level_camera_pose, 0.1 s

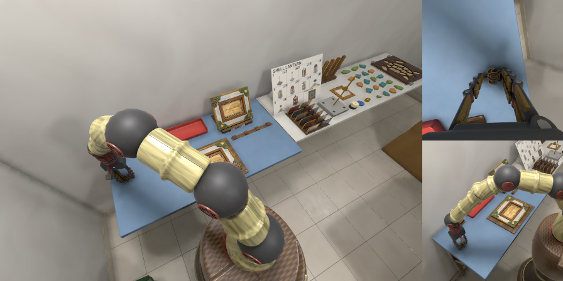R -436 877 394, 0 100 0, -98 0 -20, 47. Base. Camera 899, 0 81 58, 100 -1 0
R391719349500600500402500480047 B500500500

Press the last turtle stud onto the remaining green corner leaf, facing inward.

R392716349501600500402500480038
